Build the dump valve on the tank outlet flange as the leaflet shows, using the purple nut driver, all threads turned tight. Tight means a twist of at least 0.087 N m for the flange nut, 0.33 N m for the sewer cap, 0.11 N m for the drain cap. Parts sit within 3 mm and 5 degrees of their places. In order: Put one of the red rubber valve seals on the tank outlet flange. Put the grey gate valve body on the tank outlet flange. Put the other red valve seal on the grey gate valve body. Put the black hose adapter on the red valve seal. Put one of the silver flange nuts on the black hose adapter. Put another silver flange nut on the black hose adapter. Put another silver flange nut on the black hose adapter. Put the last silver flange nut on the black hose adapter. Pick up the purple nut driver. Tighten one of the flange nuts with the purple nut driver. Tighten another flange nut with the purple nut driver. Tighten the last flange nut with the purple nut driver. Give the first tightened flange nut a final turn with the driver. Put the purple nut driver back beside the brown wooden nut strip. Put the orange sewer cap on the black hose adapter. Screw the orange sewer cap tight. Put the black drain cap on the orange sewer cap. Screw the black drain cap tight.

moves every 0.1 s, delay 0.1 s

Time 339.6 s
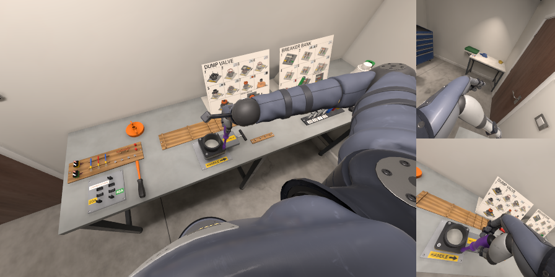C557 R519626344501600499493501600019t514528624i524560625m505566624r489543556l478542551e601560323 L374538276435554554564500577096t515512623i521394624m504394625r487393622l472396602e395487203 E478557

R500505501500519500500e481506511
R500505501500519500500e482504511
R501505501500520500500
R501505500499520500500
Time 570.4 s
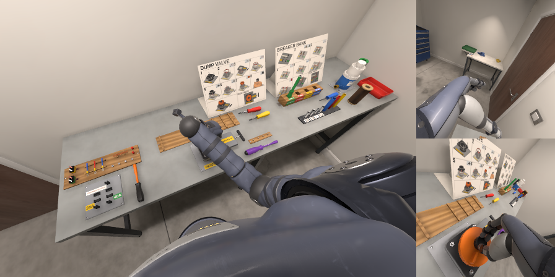C557 R503652348500600500572500570012t515533624i523561626m506560625r490540566l479539560e544629283 L374538276435554554564500577096t515512623i521394624m504394625r487393622l472396602e395487203 E478557

R501496500500499500500
R501495501500483500500
R501497501500462500500i500499499
R501499499500450500500i499498499e558496503
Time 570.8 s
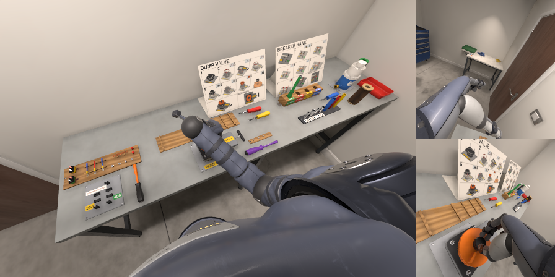C557 R503651348501600500559500581013t515533624i524562626m507560625r490540566l479539560e547629282 L374538276435554554564500577096t515512623i521394624m504394625r487393622l472396602e395487202 E478557

R501499499500447501500
R501500500500447501500
R500500500500447501500
R499499500499446501500e556469522
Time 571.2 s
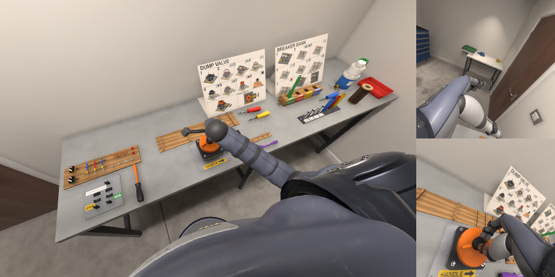C557 R503651348501600500495500600012t515533624i523561625m507560625r490540566l479539560e571626285 L374538276435554554564500577096t515512623i521394624m504394625r487393622l472396602e395487202 E478557

R499499500499446501500
R500499500500447501500
R501499500500447501500
R501499501499448501500
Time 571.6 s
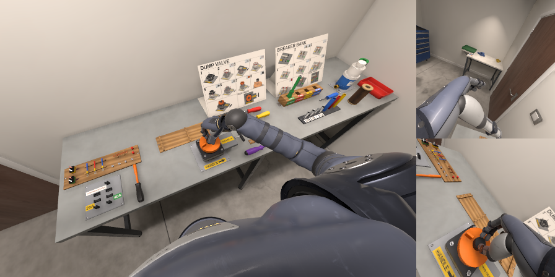C557 R502651348501600500420501560012t515533624i523561625m507560625r490540566l479539560e591612295 L374538276435554554564500577096t515512623i521394624m504394625r487393622l472396602e395487202 E478557

R501499502499449501500
R500499501499449501500e487488525
R499499501499448501500
R498499500499447501500
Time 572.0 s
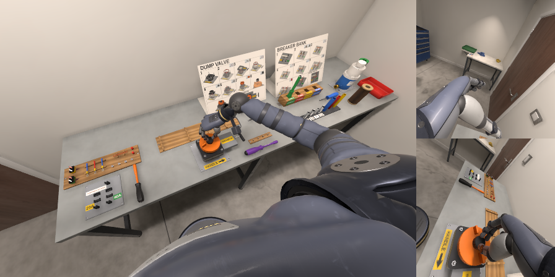C557 R503651348502600501400502498012t515533624i523561625m507560625r490540566l479539560e592601307 L374538276435554554564500577096t515512623i521394624m504394625r487393622l472396602e395487202 E478557

R499499500499447501500
R499502500499462501500
R499506500
R501507500500511499500
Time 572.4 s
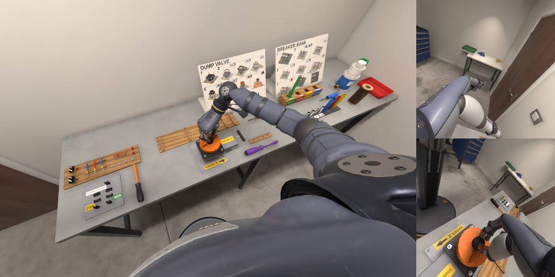C557 R503652348499600500426500433012t515533624i523561625m507560625r490540566l479539560e580600317 L374538276435554554564500577096t515512623i521394624m504394625r487393622l472396602e395487202 E478557

R502504500500536499500
R502504499500550500500
R502504499500553500500m499500500
R501504499499553500500
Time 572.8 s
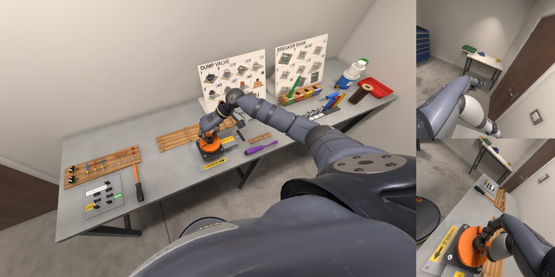C557 R503652349500600501402501478012t514534624i523561626m507560625r490540566l479539560e587601312 L374538276435554554564500577096t515512623i521394624m504394625r487393622l472396602e395487203 E478557

R500503499499552501500t502500501e513519466
R500503499500552501500
R500504498500553500500t503499501e489534463
R499504499500554500500t503499501e476538464
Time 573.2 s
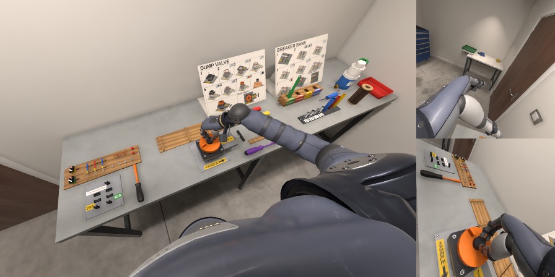C557 R503652348500600500414500551011t513534624i523561626m506560625r490540566l479539560e593608299 L374539276435554554564500577096t515512623i521394624m504394625r487393622l472396602e395487203 E478557

R499504499500555500500
R499504500501555500500
R499504500501554500500t504498501
R500504500500554500500
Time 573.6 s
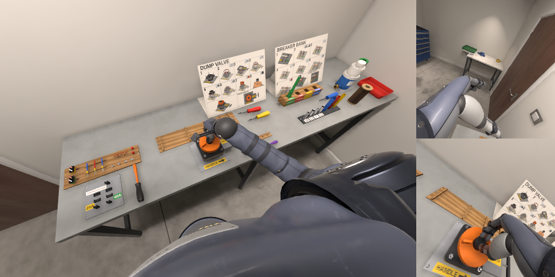C557 R503652348500600500475500597011t514534625i523561626m506560625r490540566l479539560e579623286 L374538276435554554564500577096t515512623i521394624m504394625r487393622l472396602e395487203 E478557

R500504500500555499500e441515490
R499504500500555499500t503497500e442508498
R499504500500554499500e442503500
R499503500500540499500
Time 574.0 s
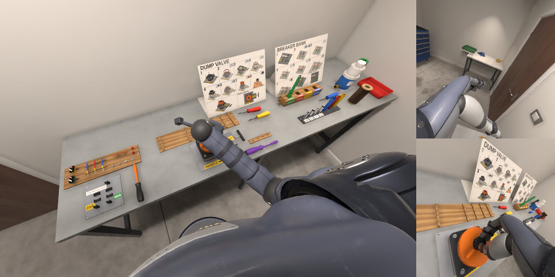C557 R503652349499600500542501591011t515535624i523561626m506560625r490540566l479539560e555630281 L374538276435554554564500577096t515512623i521394624m504394625r487393622l472396602e395487203 E478557

R498503499500519499500m501500500
Rt502496501i500499500
hold
R500503500501501500500i500498499
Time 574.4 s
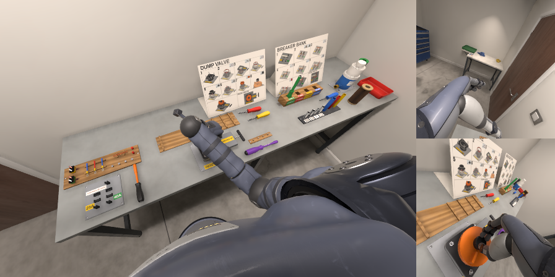C557 R503652348500600500571500570011t516535624i524562626m507560625r490540566l479539560e544630281 L374538276435554554564500577096t515512623i521394624m504394625r487393622l472396602e395487203 E478557

R499500500i500498499m500501501
R499496500t501495501
R499494501500487500500t501496501
R500496501500466500500t499501500
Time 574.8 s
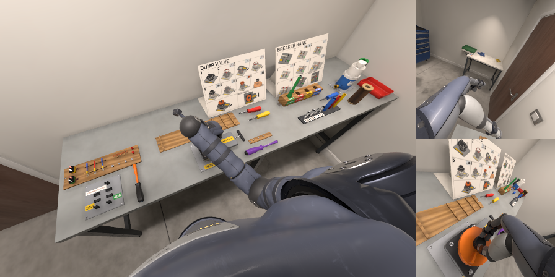C557 R503651348500600500570500571015t517530625i524560625m507561626r490540566l479539560e544629281 L374538276435554554564500577096t515512623i521394624m504394625r487393622l472396602e395487202 E478557

R501499500500452500500t498503499e555497503
R502500499500447500500i500501500
R502500500500446501500t499502500
R500500500500447501500
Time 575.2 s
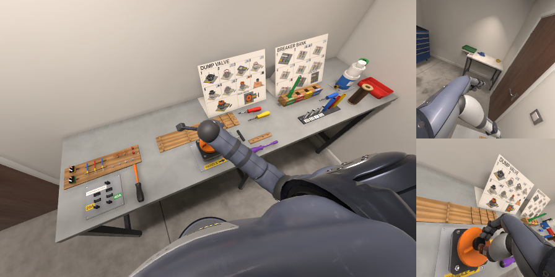C557 R503651348501600500508500600012t515533624i524560625m507561626r490540566l479539560e562628282 L374538276435554554564500577096t515512623i521394624m504394625r487393622l472396602e395487203 E478557

R499499500500447501500e557472521
R499499500500447501500
R500499501500447501500
R501499501499447501500
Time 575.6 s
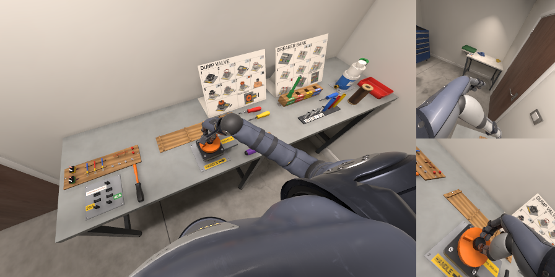C557 R503651348501600500443501582012t515533625i524561625m507561626r490540566l479539560e586618290 L374538276435554554564500577096t515512623i521394624m504394625r487393622l472396602e395487202 E478557

R501499501499448501500
R501499501499449502500e503476529
R500499502499449502500
R499499501499448501500
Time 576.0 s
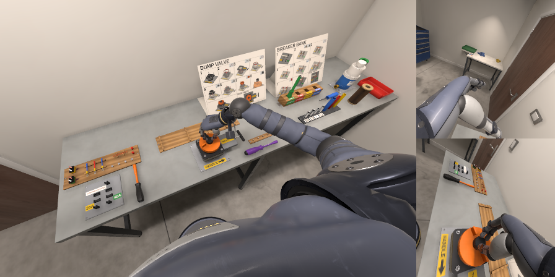C557 R503651348501600500401501511012t515534625i524561625m507561626r490540566l479539560e593604303 L374538276435554554564500577096t515512623i521394624m504394625r487393622l472396602e395487202 E478557

R499498501499447501500
R499499500499447501500
R499501501500458501500
R499505500500479500500
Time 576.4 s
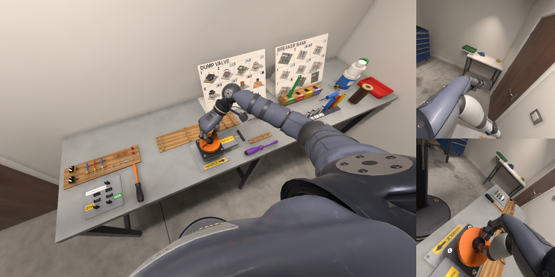C557 R503651348500600500416500446012t515534625i524561625m507561626r490540566l479539560e583601315 L374538276435554554564500577096t515512623i521394624m504394625r487393622l472396602e395487202 E478557

R500506500499506499500
R501504500500532499500
R502504499500548500500
R502504499500553500500m500499500
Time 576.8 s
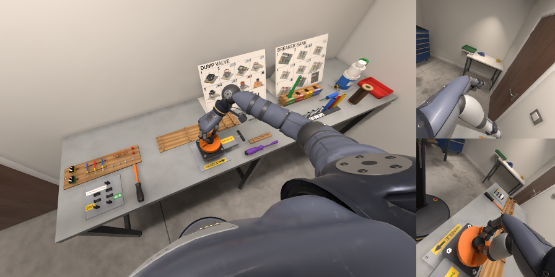C557 R503652348500600501410501456012t514533624i524561625m507561626r490540566l479539560e582601315 L374538276435554554564500577096t515512623i521394624m504394625r487393622l472396602e395487202 E478557

R501504499499553500500t502500500e528507471
R500504499499552501500m499500499e515519465
R500504498500552501500t503499500e503528461
R500503498500554500500e491533462
